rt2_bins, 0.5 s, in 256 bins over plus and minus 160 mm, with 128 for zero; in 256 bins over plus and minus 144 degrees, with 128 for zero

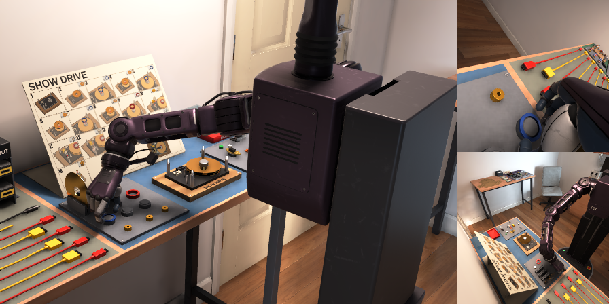R 525 3 19, 0 0 -100, -26 97 0, 27, tips 13 12 91, 13 66 91, 5 37 63, -8 34 55, -18 33 50. Base. Camera -380 842 754, 52 -75 -41, -81 -59 6

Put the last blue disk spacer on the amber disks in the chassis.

0 128 127 127 128 128 128 194 129 132 128 129 124 128 128 128 128 128 128 128 128 128 128 128 128 128
